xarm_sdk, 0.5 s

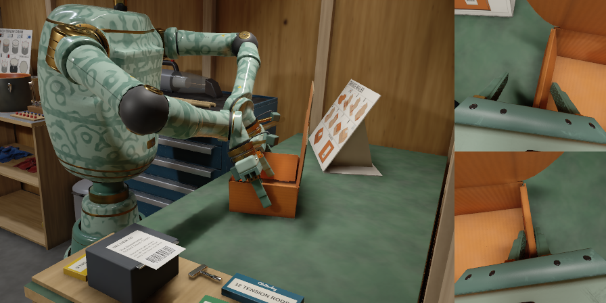R 534 -179 39, 51 -14 -85, 8 -98 20, 20. L 512 91 44, 49 19 -85, 7 -98 -18, 87. Base. Camera 636 -1110 450, -21 93 -29, 97 23 3
right.set_servo_cartesian([534.0, -179.0, 38.9, 166.7, -28.9, 10.9])
right.set_gripper_position(152)
left.set_servo_cartesian([511.7, 91.0, 43.5, -167.8, -29.5, -2.2])
left.set_gripper_position(673)
base.move(0.0, 0.0, 0.0)

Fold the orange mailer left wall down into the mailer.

right.set_servo_cartesian([535.0, -181.6, 38.3, 165.5, -28.9, 11.2])
right.set_gripper_position(138)
left.set_servo_cartesian([511.4, 92.9, 42.2, -167.2, -29.2, -2.3])
left.set_gripper_position(667)
base.move(0.0, 0.1, 0.0)
